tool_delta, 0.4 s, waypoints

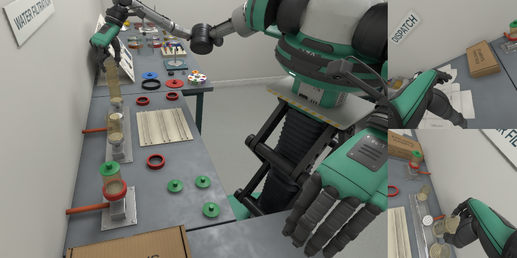R -279 334 799, 0 100 2, -56 1 -83, 25, tips 15 19 124, 15 73 125, 6 45 62, -10 43 56, -22 42 51. L 191 298 207, 0 100 -1, 82 1 57, 96, tips 15 12 123, 21 -106 124, 4 -106 125, -13 -107 122, -28 -104 102. Camera 585, 2 60 80, 100 -3 0

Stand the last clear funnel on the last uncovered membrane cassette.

R531538555499500432485t501509499i501492499m500499501r500500500l500500500 L500500500
